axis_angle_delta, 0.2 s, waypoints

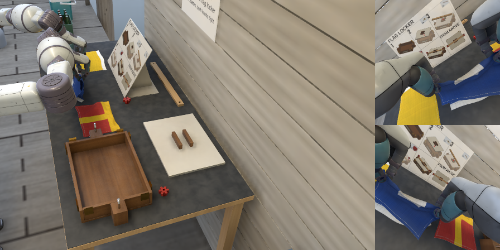R 686 117 111, -1 -2 -100, 100 -3 -1, 0, tips 19 48 151, 25 66 153, 9 55 78. L 700 295 111, -1 0 -100, -100 2 1, 0, tips 17 -44 153, 26 -60 154, 9 -56 79. Base. Camera 551 -1469 1050, 33 71 -62, 93 -37 7

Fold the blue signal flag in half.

right position: 3.5 -0.1 -3.2; rotation: 0.45 -0.88 0.13 0.5; thumb: 0.4 1.5 -0.5; index: 0.3 -1.5 -0.6; middle: 0.0 0.0 0.0
left position: 3.6 0.0 -3.3; rotation: 0.08 -0.99 0.13 0.5; thumb: 0.7 -2.4 -0.8; index: 0.4 2.0 -0.9; middle: 0.0 0.1 0.0
base: 0.0 0.0 0.0
